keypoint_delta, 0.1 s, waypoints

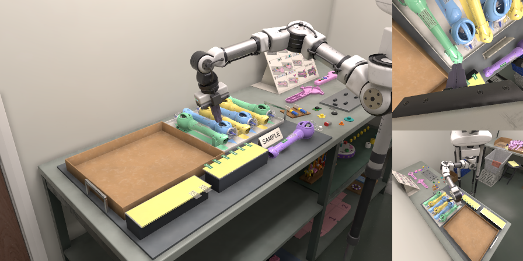R 77 526 1110, 26 96 11, 89 -28 37, 0. Base. Camera 663, 0 46 89, 100 0 0

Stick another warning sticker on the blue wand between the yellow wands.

R509501570509499487511498476 B500500499
